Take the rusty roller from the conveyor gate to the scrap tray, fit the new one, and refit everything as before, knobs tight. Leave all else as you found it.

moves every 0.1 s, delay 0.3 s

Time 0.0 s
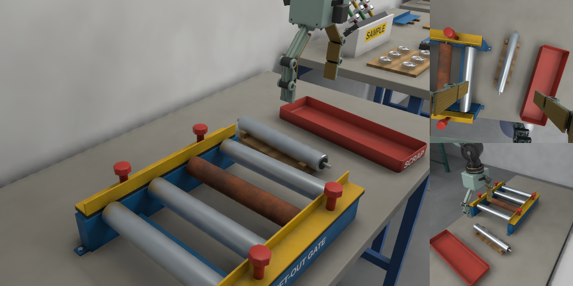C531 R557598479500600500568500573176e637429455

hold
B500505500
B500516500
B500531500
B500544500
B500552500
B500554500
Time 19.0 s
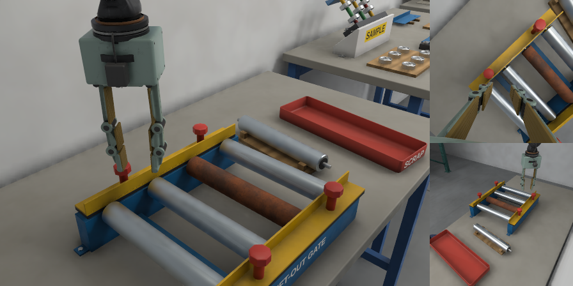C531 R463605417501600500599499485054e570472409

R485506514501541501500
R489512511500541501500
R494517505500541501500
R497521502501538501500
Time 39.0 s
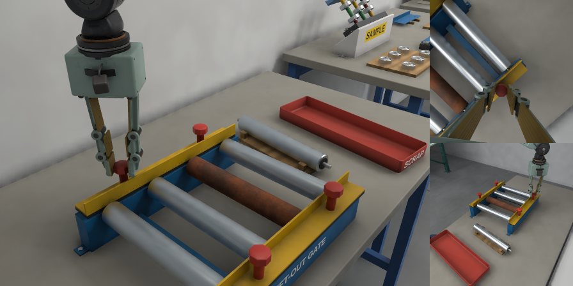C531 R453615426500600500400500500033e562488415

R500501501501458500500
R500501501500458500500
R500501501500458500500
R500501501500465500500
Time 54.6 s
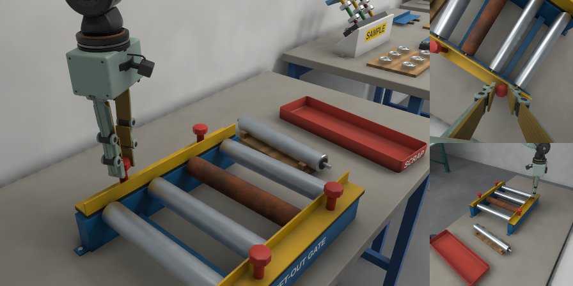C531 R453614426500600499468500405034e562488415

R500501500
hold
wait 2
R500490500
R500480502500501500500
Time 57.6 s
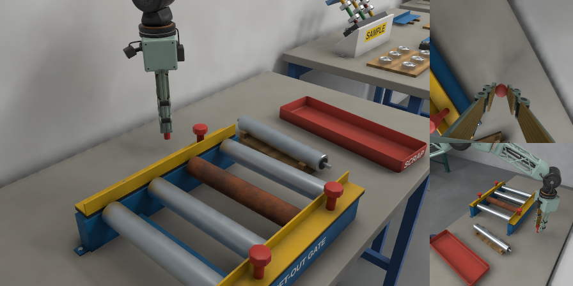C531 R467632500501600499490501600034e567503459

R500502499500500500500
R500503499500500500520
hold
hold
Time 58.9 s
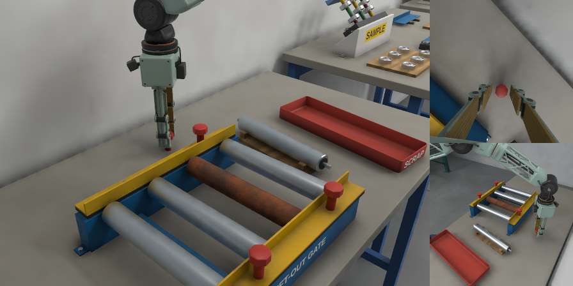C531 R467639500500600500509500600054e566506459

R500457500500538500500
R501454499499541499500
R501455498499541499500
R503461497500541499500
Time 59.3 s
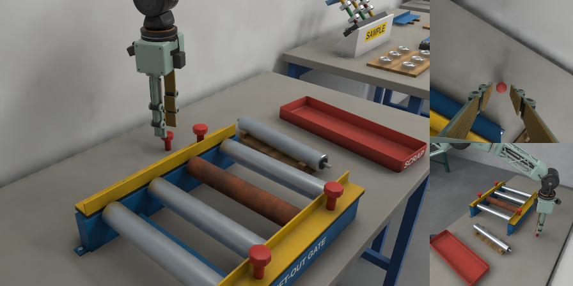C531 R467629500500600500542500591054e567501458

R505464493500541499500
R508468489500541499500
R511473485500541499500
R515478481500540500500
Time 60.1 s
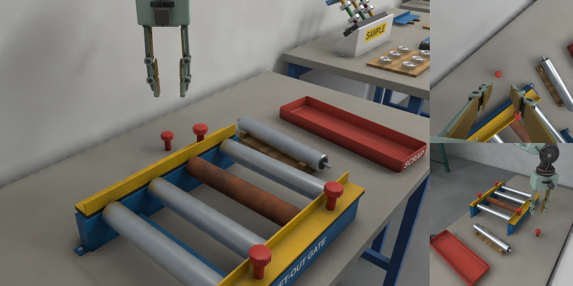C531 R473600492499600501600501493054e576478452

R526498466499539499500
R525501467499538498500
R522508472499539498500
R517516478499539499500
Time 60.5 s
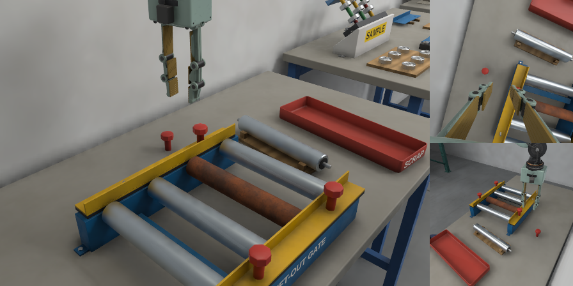C531 R482598480499600500579501439054e583464445

R510528487499540499500
R505535494499539499500
R501534499499532499500
R501525500499522499460
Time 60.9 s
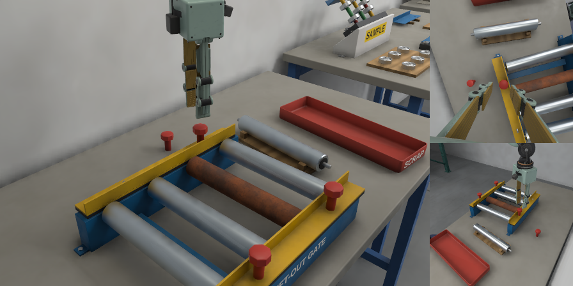C531 R491602468499600501532501405054e588456438

R500511500500512500460
R500505500500504500460
R500500500500500500460
hold
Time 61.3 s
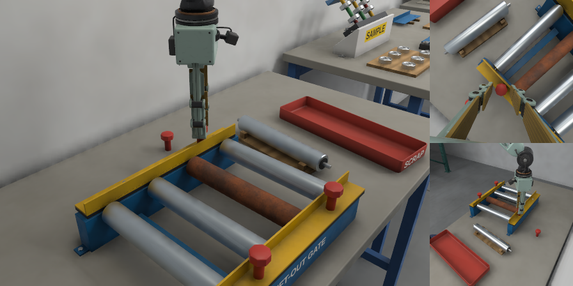C531 R492614468501600500491500400047e583461439

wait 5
R501498500
hold
hold
R501498500500483500500
R501498500500465500500
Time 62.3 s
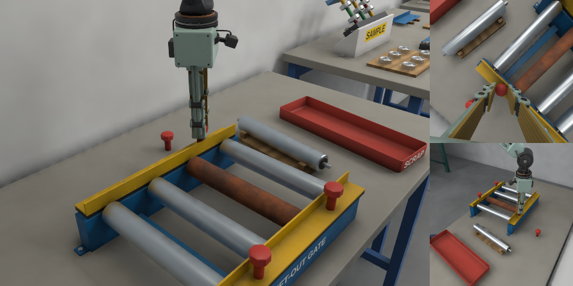C531 R492615468501600500489500401034e583462439

R501498500500457500500
R501498500500457500500
R501498500500458500500
R501498500499458500500
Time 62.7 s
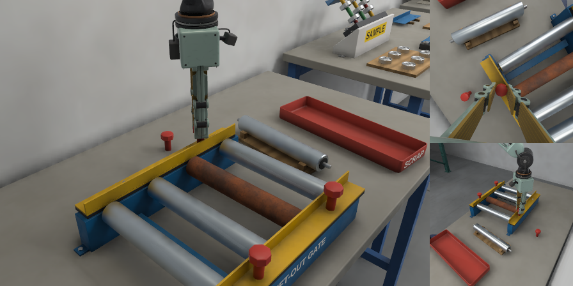C531 R492615468500600500521500402034e583462439

R501498500499457500500
R501498500500457500500
R501498500500457500500
R501498500500457500500
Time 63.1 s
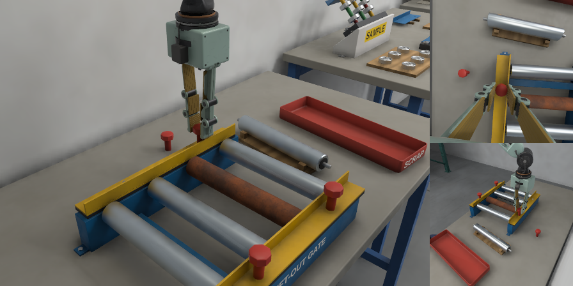C531 R492615468500600500574500433034e583462439

R501498500500457500500
R501498500500458500500
R501498500500458500500
R501499500500458500500
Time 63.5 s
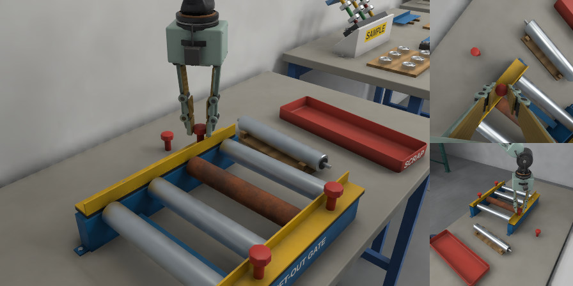C531 R492615468500600500599500489034e583462439

R501499500500457500500
R501499500500457500500
R501499500500457500500
R501499500500457500500
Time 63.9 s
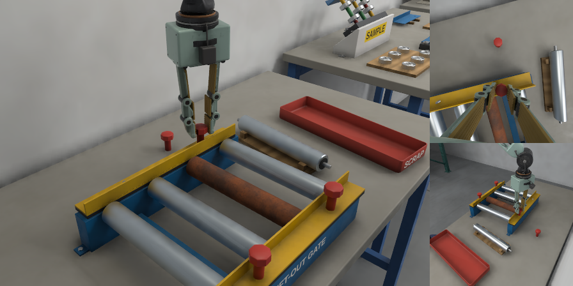C531 R491615468500600500587500549034e583462439

R501499500500457500500
R501499500500457500500
R501499500500457500500
R501499500500458500500
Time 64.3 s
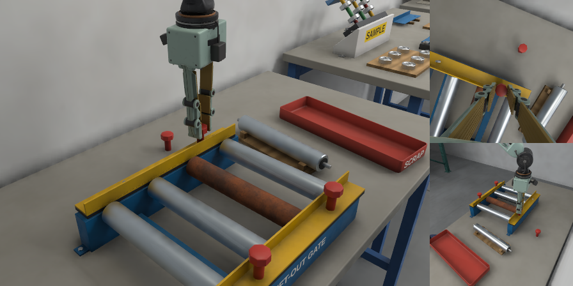C531 R491615468500600500542500591034e583462439

R501499500500458500500
R501499500500458500500
R501499500500457500500
R501499500500457500500
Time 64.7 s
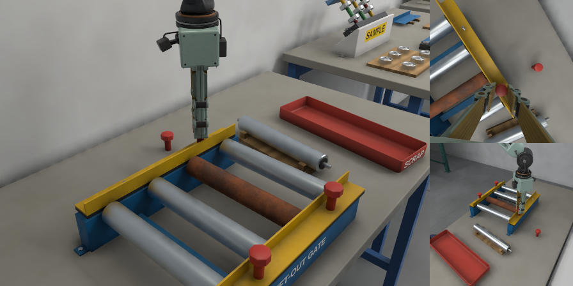C531 R491615468500600500481500598034e583462439

R501499500500457500500
R501499500500457500500
R501499500500457500500
R501499500500458500500
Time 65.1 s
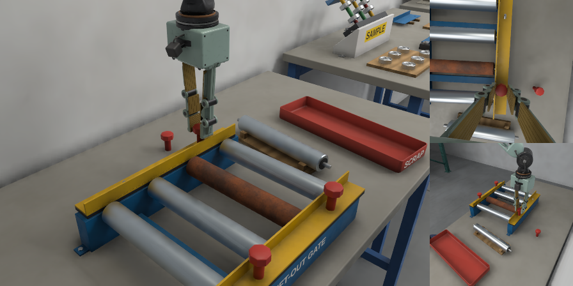C531 R491615468500600500427500569034e583462439

R501499500500458500500
R501499500500457500500
R501499500500457500500
R501499500500457500500
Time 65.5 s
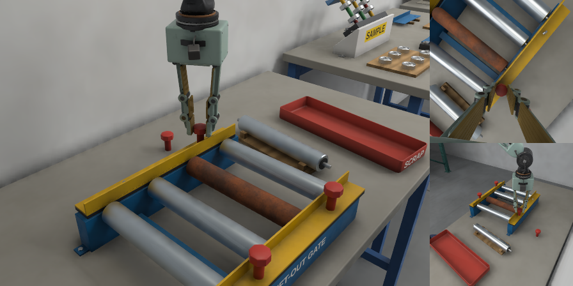C531 R492615468500600500401500514034e583462439

R501499500500458500500
R501499500500458500500
R501499500500457500500
R501499500500462500500
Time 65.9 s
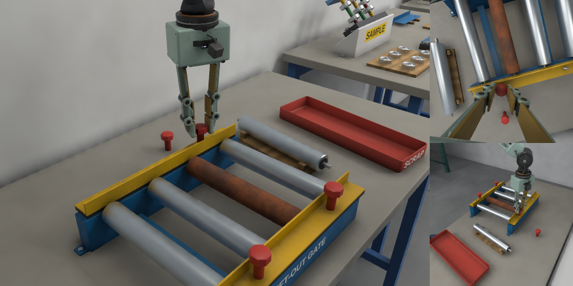C531 R492615468500600500412500453034e583462439

R500499500500478500500
R500499500500493500500
hold
hold
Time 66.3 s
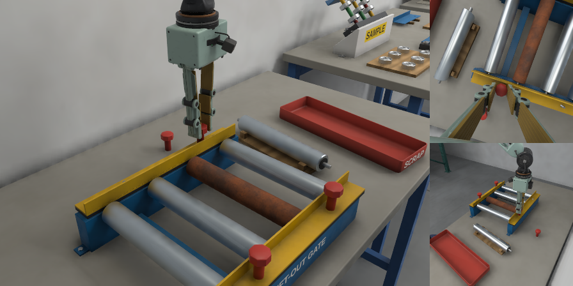C531 R492615468500600500450500413034e583462439

R501499500500517500513
R501499500500534500500
R501499500500542500500
R500499500500542500500
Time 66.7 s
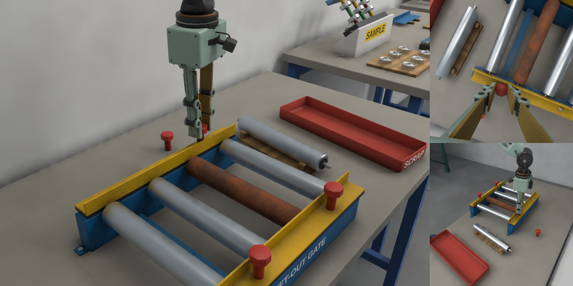C531 R492615468500600500450500413034e583462439

R500500500500542500500
R500501500500542500500
R500500500500542500500
R500500500500542500500
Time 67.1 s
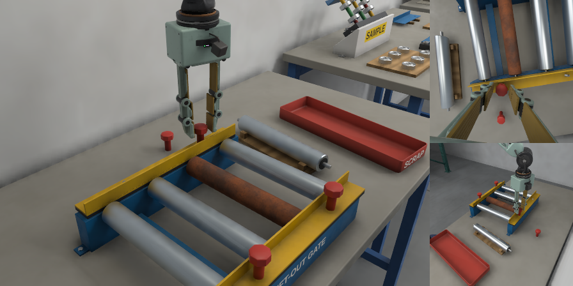C531 R492615468500600500410500457047e583461439

R500500500500542499500
R500500500500542500500
R500500500500541500500
R500500500500541500500
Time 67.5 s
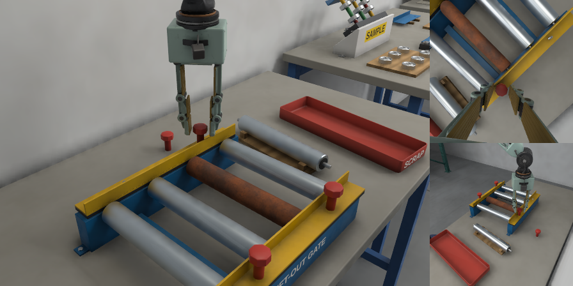C531 R492615468500600500402500518047e583461439

R500500500500542500500
R500501500500542500500
R500500500500542500500
R500500500500542500500
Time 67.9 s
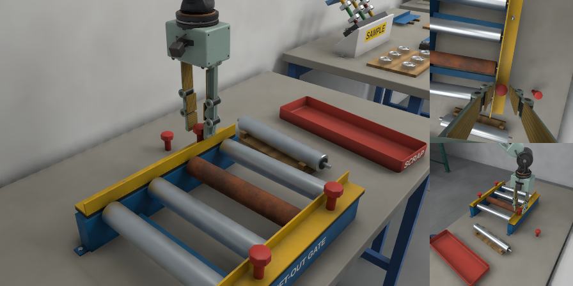C531 R492615468500600500430500572047e583462439

R500500500500541500500
R500499500500541500500
R500500500500542500500
R500500500500542500500
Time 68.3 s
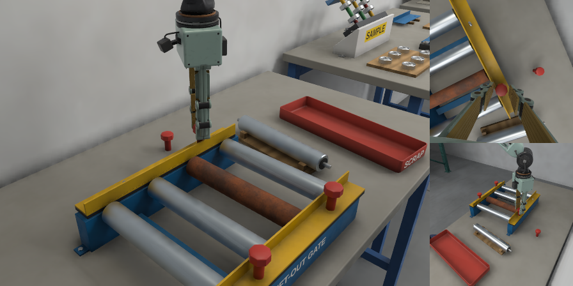C531 R492615468500600500485500599047e583462439

R500500500500542500500
R500501500500541500500
R500500500500541500500
R500500500500542500500
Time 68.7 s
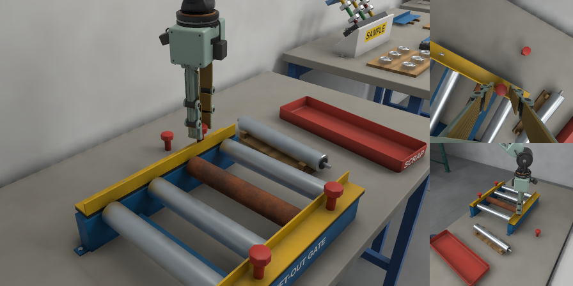C531 R492615468500600500546500589047e583461439

R500500500500542500500
R500500500500542500500
R500500500500541500500
R500500500500541500500
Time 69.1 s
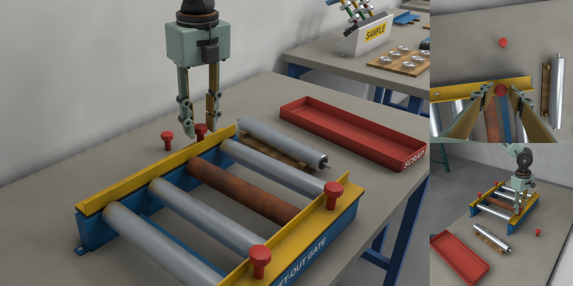C531 R492615468500600500589500546047e583462439

R500500500500542500500
R500500500500542500500
R500500500500542500500
R500500500500542500500
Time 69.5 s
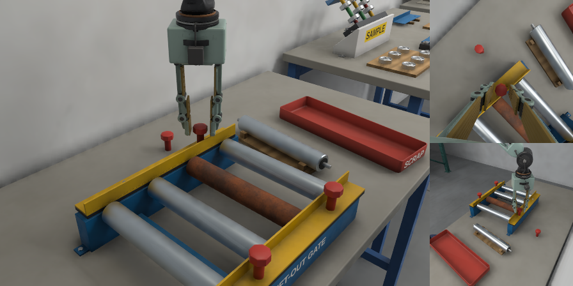C531 R492615468500600500599500486047e583462439

R500500500500541500500
R500500500500541500500
R500500500500537500460
R500500500500522500460
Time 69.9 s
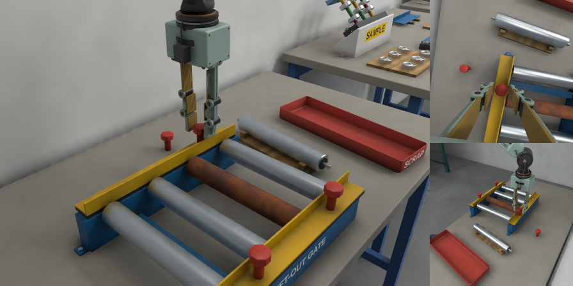C531 R492615468500600500572500431047e583462439

R500500500500502500460
R500500500500480500460
R500500500500464500490
R500500500500458500490
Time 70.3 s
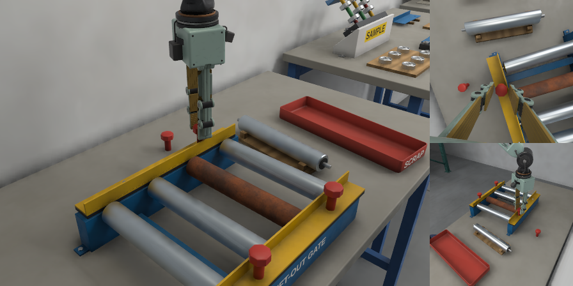C531 R492615468500600500537500407040e583462439

R500500500500458500490
R500500500500458500490
R500500500500458500500
R500500500500458500500
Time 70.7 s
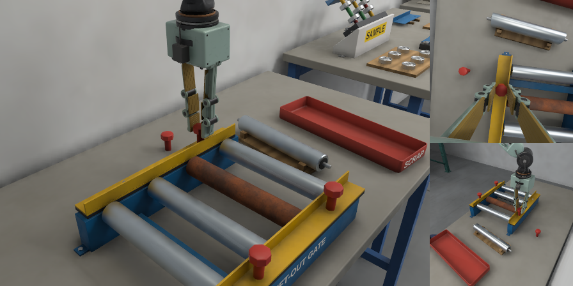C531 R492615468500600500578500437034e583462439

R500500500500458500500
R500500499500458500500
R501500499500458500500
R501500500500458500500
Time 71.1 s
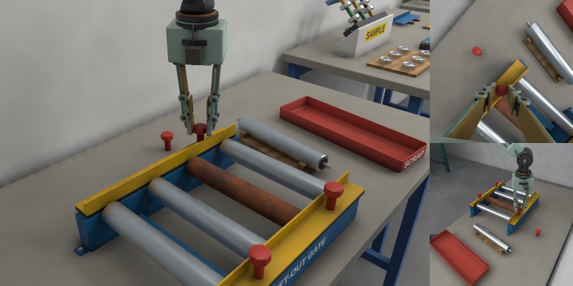C531 R492615468500600500600500494034e583462439

R501500500500458500500
R501500500500458500500
R501500499500458500500
R501500499500458499500
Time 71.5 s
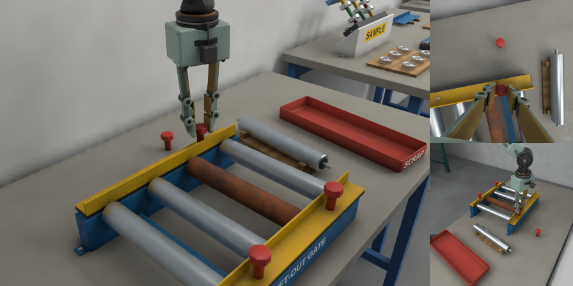C531 R491615468500600500584500553034e583462439

R501500500500458499500
R501500500500458500500
R501500500500459500500
R501500500500458499500
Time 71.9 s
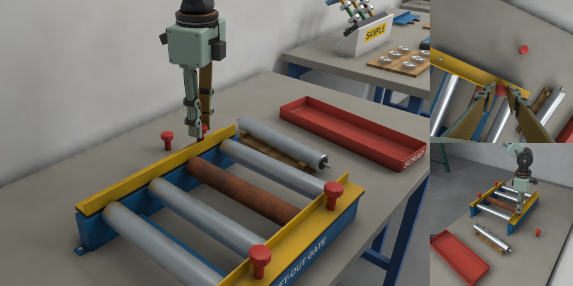C531 R491615468500600500538500593034e583462439

R501500500500458499500
R501500500500458500500
R501500500500459500500
R501501500500459500500
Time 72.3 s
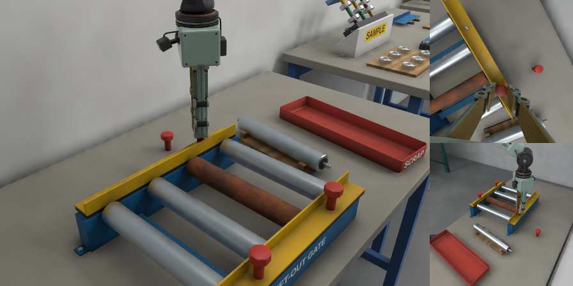C531 R491615468500600500476500597034e583462439

R501501501500458499500
R501501501500458499500
R501501501500458500500
R501501501500458500500
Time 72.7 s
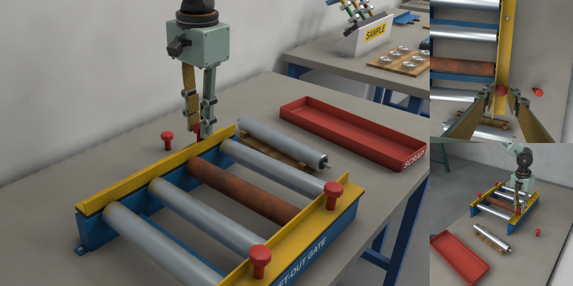C531 R491615468500600500425500566034e583461439

R501501501500458500500
R501501501500458500500
R501501501500458500500
R500501501500459500500
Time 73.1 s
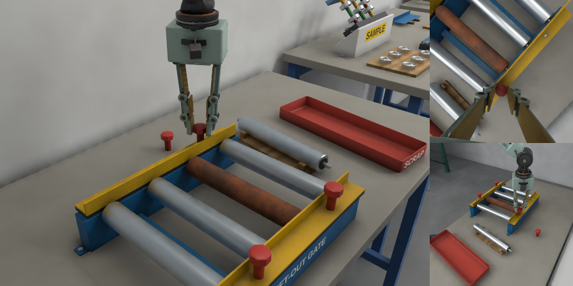C531 R491615468500600500400500510034e583461439

R500501501500465500500
R500501501500481500500
R500501501500494500500
hold
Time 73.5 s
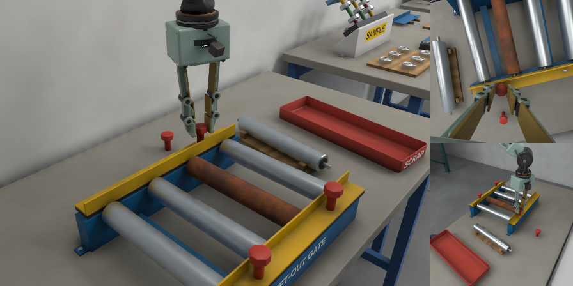C531 R492615468500600500413500451034e583462439

hold
R500501501500518500513
R500501501500535500500
R500501501500542500500
